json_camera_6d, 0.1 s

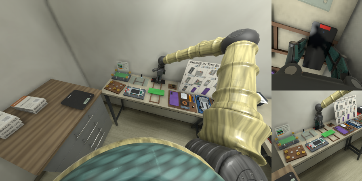R 249 -115 1001, 0 69 72, 28 -69 67, 73. Base. Head -19 46. Camera 665, 0 -69 -72
{"arm": {"position": [0.249, -0.115, 1.001], "rotation": [-0.960, -0.200, 0.196, 0.280, -0.691, 0.667], "gripper": 0.073}, "base": [0.000, 0.000, 0.000], "head": [-0.331, 0.802]}

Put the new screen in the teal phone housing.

{"arm": {"position": [0.250, -0.115, 1.002], "rotation": [-0.960, -0.201, 0.195, 0.280, -0.691, 0.666], "gripper": 0.063}, "base": [0.000, 0.000, 0.000], "head": [-0.329, 0.802]}
